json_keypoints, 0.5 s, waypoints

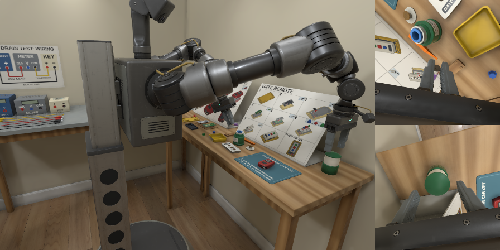R 628 -414 103, 0 0 -100, -100 -1 0, 70. L 485 8 88, 30 -33 -90, -36 83 -43, 12. Base. Camera -163 -807 412, 42 85 -32, 90 -44 2
{"right": {"points": [628.2, -414.2, 223.2, 672.8, -413.4, 103.1, 583.0, -414.3, 103.3]}, "left": {"points": [449.2, 48.2, 195.2, 479.2, 21.9, 80.9, 490.7, -4.9, 94.7]}, "base": [0.0, 0.0, 0.000]}

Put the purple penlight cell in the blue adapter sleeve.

{"right": {"points": [628.4, -414.1, 223.1, 673.0, -413.3, 103.0, 583.2, -414.2, 103.2]}, "left": {"points": [481.9, 51.9, 211.8, 476.6, -19.7, 114.7, 497.0, -32.3, 126.5]}}
